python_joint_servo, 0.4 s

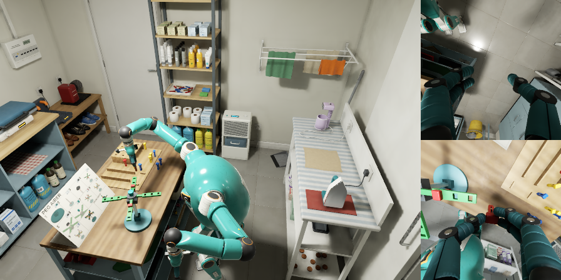R joints 122 80 -65 106 -63 110 -33, 426 -245 1123, -2 -1 -100, 5 -100 1, 15, tips 0 -17 145, 12 12 145, -12 18 146. L joints 133 129 -92 123 -72 104 103, 295 465 1042, 1 1 -100, 16 99 1, 59, tips 0 39 145, 12 -37 146, -12 -37 146. Torso joints 423. Base. Camera 322 1119 2201, -23 -78 -58, -96 29 -2
right.servo_j([2.128, 1.400, -1.138, 1.844, -1.094, 1.912, -0.584])
right.gripper.move(0.015)
right.move_thumb(0.000, -0.017, 0.145)
right.move_index(0.012, 0.012, 0.145)
right.move_middle(-0.012, 0.018, 0.146)
left.servo_j([2.324, 2.254, -1.614, 2.149, -1.250, 1.822, 1.804])
left.gripper.move(0.059)
left.move_thumb(0.000, 0.039, 0.145)
left.move_index(0.012, -0.037, 0.146)
left.move_middle(-0.012, -0.037, 0.146)
torso.move(0.423)
base.move(0.000, 0.000, 0.000)

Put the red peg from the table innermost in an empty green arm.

right.servo_j([2.287, 1.122, -1.323, 1.595, -1.100, 1.851, -0.479])
right.gripper.move(0.000)
right.move_thumb(0.000, -0.008, 0.142)
right.move_index(0.012, 0.008, 0.144)
right.move_middle(-0.012, 0.007, 0.142)
left.servo_j([2.326, 2.255, -1.612, 2.148, -1.248, 1.824, 1.803])
left.gripper.move(0.060)
left.move_index(0.012, -0.038, 0.146)
left.move_middle(-0.012, -0.038, 0.146)
